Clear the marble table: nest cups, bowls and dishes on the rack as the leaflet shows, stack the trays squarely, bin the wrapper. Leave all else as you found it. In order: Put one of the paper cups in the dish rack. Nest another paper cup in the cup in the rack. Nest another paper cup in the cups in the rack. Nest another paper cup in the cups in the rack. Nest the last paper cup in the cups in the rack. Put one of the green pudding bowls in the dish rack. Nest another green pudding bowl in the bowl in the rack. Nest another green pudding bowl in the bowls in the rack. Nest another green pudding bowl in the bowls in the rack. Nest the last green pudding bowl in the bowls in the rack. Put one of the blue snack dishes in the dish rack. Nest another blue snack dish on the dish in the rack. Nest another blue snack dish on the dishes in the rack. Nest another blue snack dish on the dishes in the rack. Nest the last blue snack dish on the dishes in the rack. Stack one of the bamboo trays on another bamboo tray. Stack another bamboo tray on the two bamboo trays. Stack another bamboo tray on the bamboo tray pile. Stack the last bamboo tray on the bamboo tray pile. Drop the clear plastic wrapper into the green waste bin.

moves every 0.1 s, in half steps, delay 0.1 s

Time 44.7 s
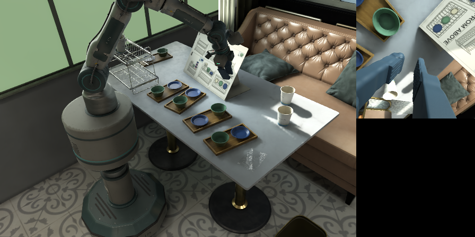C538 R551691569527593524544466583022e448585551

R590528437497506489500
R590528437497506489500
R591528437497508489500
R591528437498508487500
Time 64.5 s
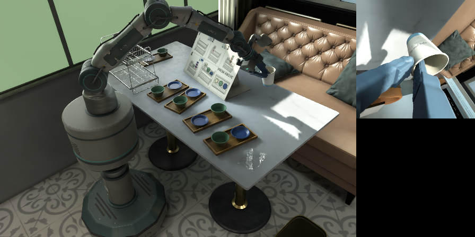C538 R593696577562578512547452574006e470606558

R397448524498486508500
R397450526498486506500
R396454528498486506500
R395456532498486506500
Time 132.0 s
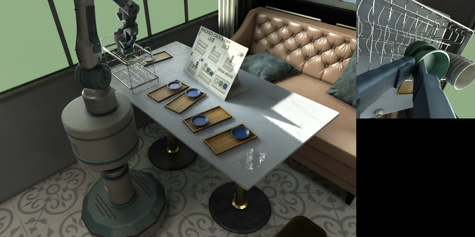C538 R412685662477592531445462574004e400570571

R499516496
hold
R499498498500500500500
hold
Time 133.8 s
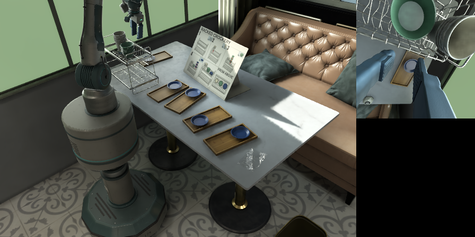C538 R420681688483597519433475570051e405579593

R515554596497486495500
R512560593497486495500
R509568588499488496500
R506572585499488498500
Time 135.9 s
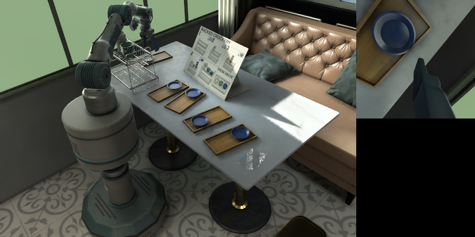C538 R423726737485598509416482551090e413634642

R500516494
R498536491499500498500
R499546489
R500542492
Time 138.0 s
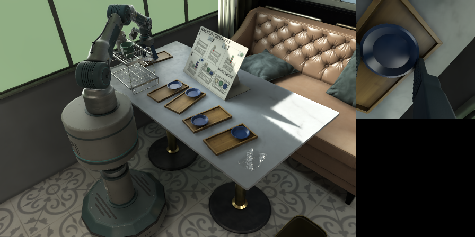C538 R421740731486599508415484550086e412634642

R499480498
R501456498
R504428495496502499500
R505410489494504500500
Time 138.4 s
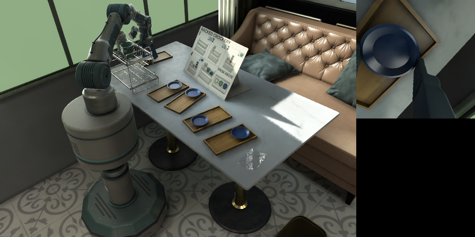C538 R421736731487599508415484550086e412631641

R509400478494504500500
R512394466494504498500
R514396454492504498500
R514400444492504498500
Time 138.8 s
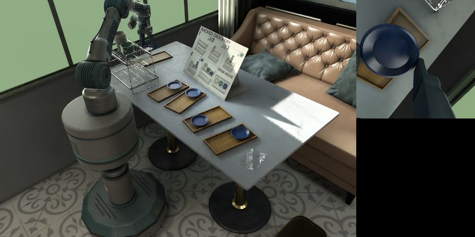C538 R423717727487599505416487553086e412621636

R517408434494506498500
R515412427496506499500
R511418420498506501500
R506424414498506501500
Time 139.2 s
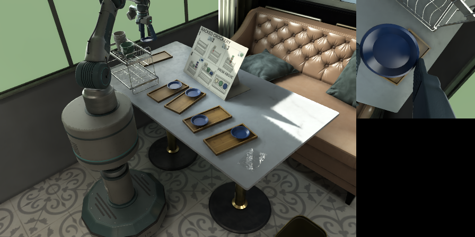C538 R427697714489599502418490557086e411605625

R502434407500508500500
R498442401500508500500
R493452398500508500500
R489462395502508501500
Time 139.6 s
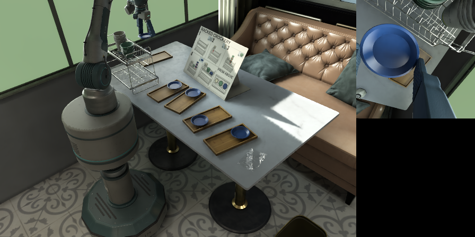C538 R427685698489599503421489561086e409588607

R484474393504510501500
R478484391504510501500
R473498394504510501500
R471512402506510502500
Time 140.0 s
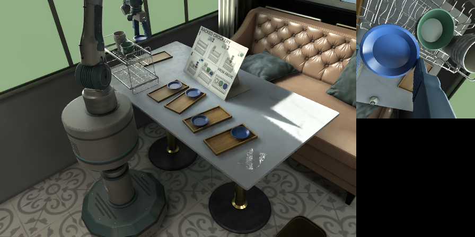C538 R424678673488599508426486566086e404576587

R476522426506508502500
R483526453504506501500
R492518479
R498506493
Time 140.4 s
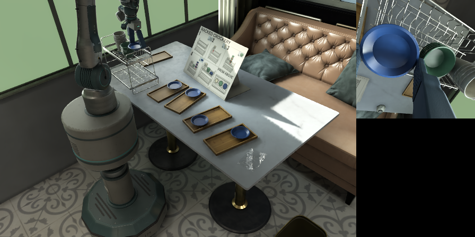C538 R419683658488598513431482570086e400571573

hold
hold
R496516499498500499500
R496536501
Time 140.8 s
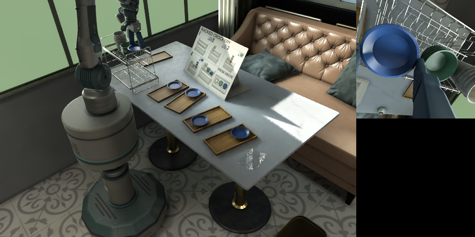C538 R419684657488598513431482570086e400571573

R498556501498500499500
R498564499
R499558498
R499544496501500498500
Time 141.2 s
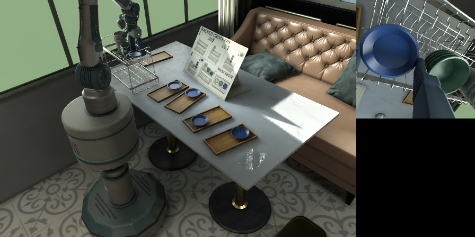C538 R418695658488599511431484570086e402573580

R501530496
R501520498500500500510
R499510498500500500500
R499504498
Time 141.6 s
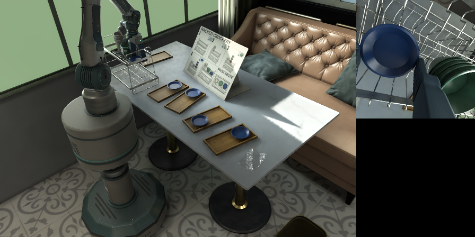C538 R418703658488599511431484570086e404575585

hold
hold
hold
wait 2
R504486501
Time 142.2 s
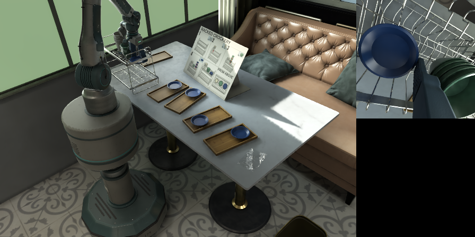C538 R418704658488599511431484570090e404575585

R507472504
R505448504
R504426501500502500500
R504406499498510499500
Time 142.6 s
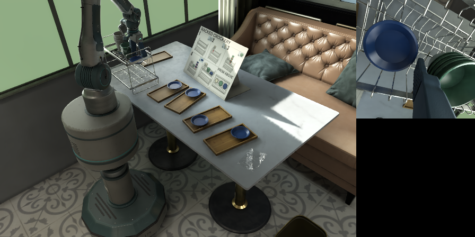C538 R419699659488599511431484570090e403574583

R513398498496520499500
R542412493495528496500
R572440488495534496500
R594478478495536496500
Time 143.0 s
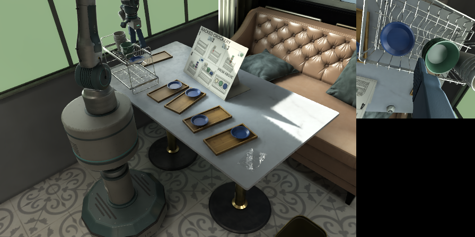C538 R423679659491599510440487579090e400571574

R601508467495536496500
R600528458497536497500
R597536453497536495500
R596540451497536495500
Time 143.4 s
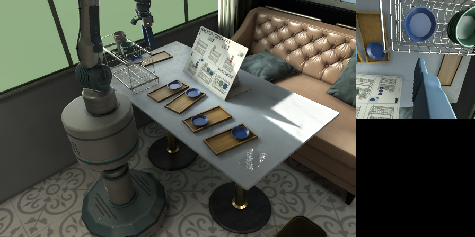C538 R444679653495600509463490592090e405572574

R593544452500536494500
R592546450500536494500
R588546449499536496500
R586548448501536496500
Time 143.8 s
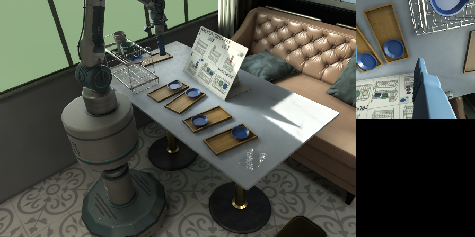C538 R464688644500600509488492599090e413574576

R586550448502536494500
R587550446502536494500
R585552446503536497500
R583554445505536497500
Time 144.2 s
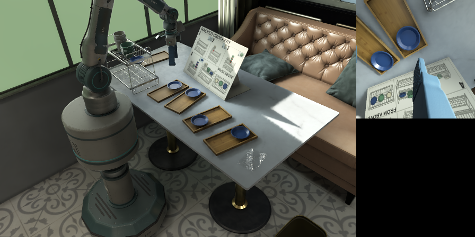C538 R480697635504600509511491599090e423577577

R581554445505538497500
R581556445505536497500
R578558446505536497500
R576560447505536497500
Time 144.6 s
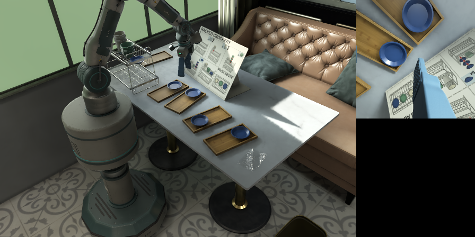C538 R498708624507599511537487592090e436582577

R569560449507534498500
R551554461507528498500
R530544476504520499500
R513524491501510498500
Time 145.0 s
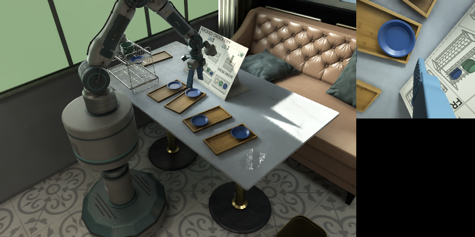C538 R515722613510599514561483578090e449590576

R503508497
hold
hold
hold
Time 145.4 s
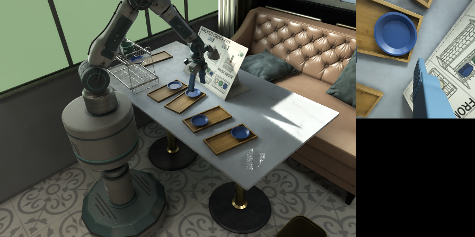C538 R517726611511598513564482575090e451592576

hold
R498498501
R495500503
hold
R498498501
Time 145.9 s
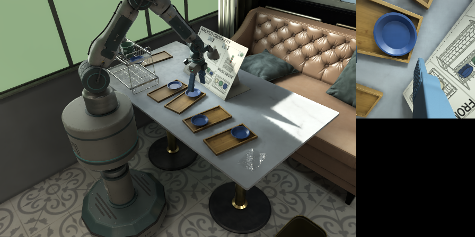C538 R516726612511598513564482575090e451592576

hold
hold
R498516501
R498536501
R498548501
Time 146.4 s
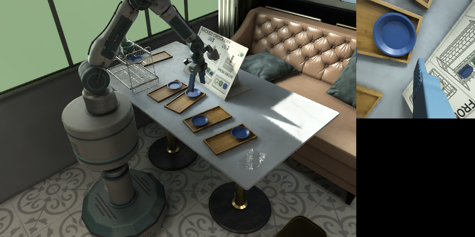C538 R516727612511598513564482575090e452593577

R499544502
R497534503
R495524503
R488512507
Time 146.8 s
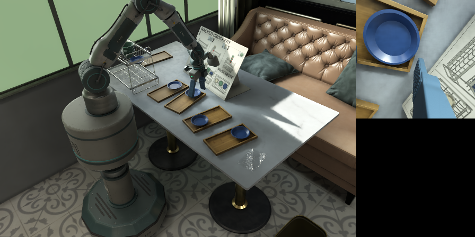C538 R516737612511598513564483575090e457598579

R482506511
R481502513
R485500510
R490498505
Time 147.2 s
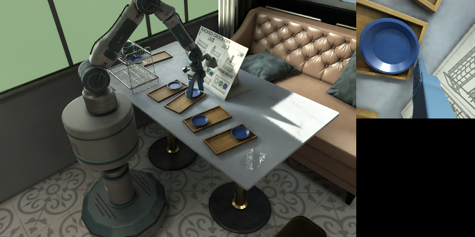C538 R514739614511598513564482575090e457599581

hold
hold
R498498499500502500492
hold
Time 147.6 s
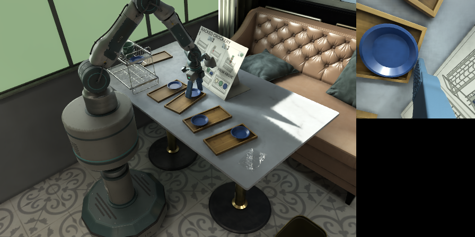C538 R513739615511598513564482575090e456598581

hold
R498498501
hold
R498498501500500500494
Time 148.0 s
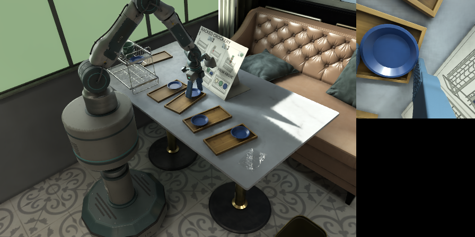C538 R513739615511598513564483574087e456598581

R498498499
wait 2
R498480499
R498458499501498498500
R494432500500488500500
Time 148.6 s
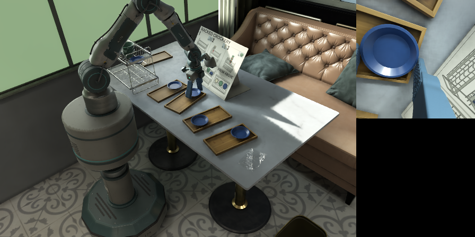C538 R513738615511599513564483574087e456598581

R484416504498478501500
R472406510495472503500
R458404517493468502500
R446404522495468503500
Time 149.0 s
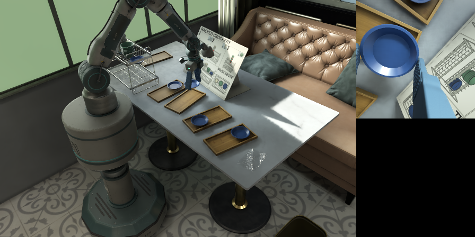C538 R510722616509599513554484583087e446589577

R439408524495468503500
R434414526497468503500
R429418529497466503500
R426422530497466503500
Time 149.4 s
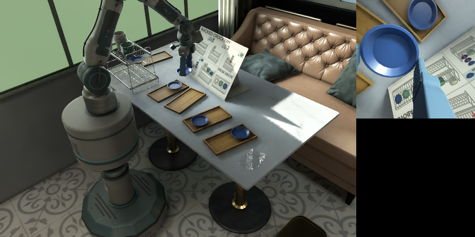C538 R498703621506599511533488594087e432580574

R424424532497466503500
R419428535499468504500
R416432536501468504500
R414438537501466504500
